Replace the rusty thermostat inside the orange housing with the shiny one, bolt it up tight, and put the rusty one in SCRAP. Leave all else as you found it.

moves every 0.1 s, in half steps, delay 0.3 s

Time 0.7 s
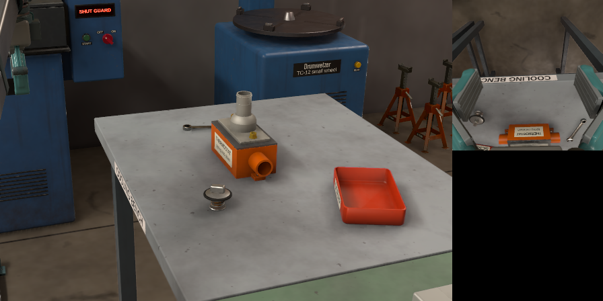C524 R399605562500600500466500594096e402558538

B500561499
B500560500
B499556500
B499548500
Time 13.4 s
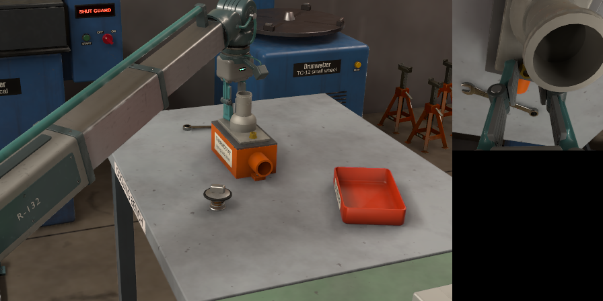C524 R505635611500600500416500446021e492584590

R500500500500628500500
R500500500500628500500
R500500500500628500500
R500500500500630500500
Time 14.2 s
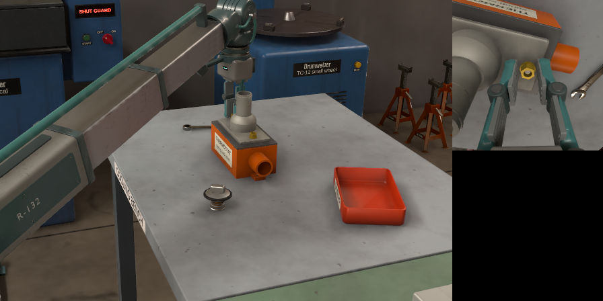C524 R505635611500600500449500586021e492584590

R500500500500628500500
R500500500500630500500
R500500500500630500500
R500500500500630500500
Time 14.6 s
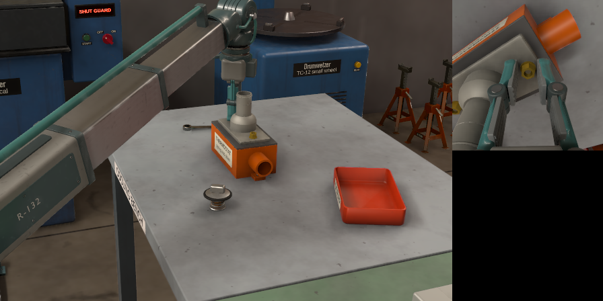C524 R505635611500600500527500596021e492584590

R500500500500604500500
R500500500500562500500
hold
hold
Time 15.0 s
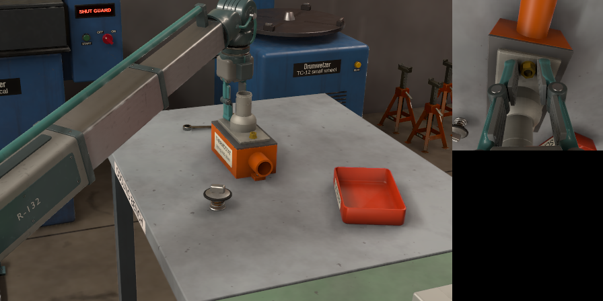C524 R505635611500600500588500547021e492584590

hold
hold
R500500500500500500479
hold
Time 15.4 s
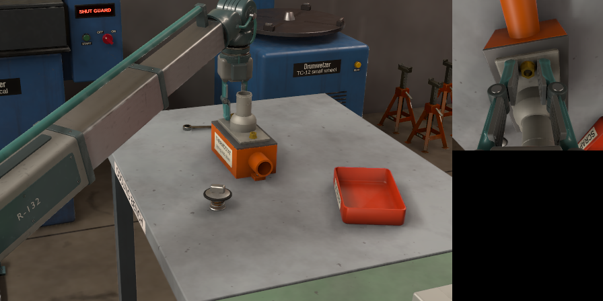C524 R505635611500600500598500522021e492584590

hold
hold
hold
hold
R497502500500476500500
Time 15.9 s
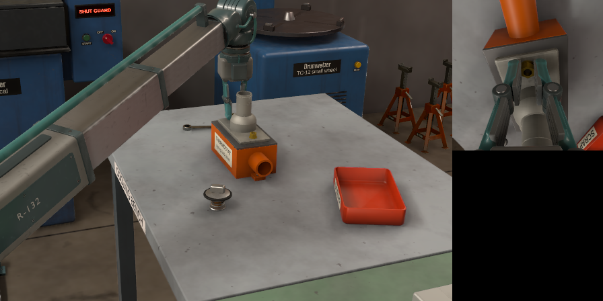C524 R505635611500600500598500522013e492584590

R497502500500432500500
R497502500500396500500
R499502499500376500500
R499502499500372500500
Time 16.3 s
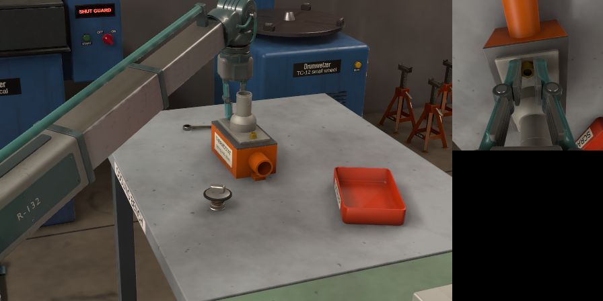C524 R505635611500600500596500530013e492584590

R499502499500370500500
R497502500500370500500
R497502500500368500500
R497502500500370500500
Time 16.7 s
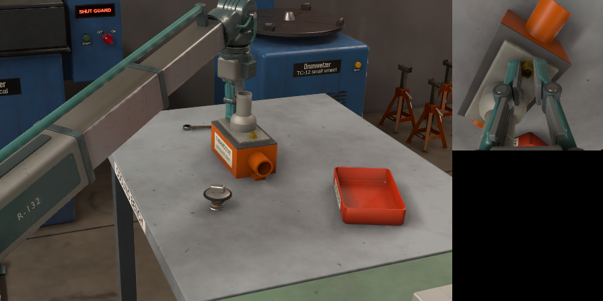C524 R505635611500600500550500586013e492584590

R497502500500370500500
R499502499500370500500
R499502499500368500500
R499502499500368500500
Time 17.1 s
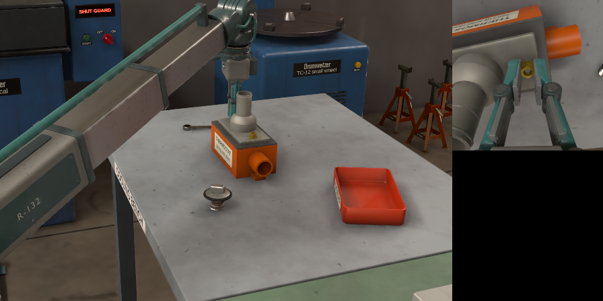C524 R505635611500600500472500596013e492584590

R499502499500370500500
R499502499500370500500
R499502499500370500500
R499502499500370500500
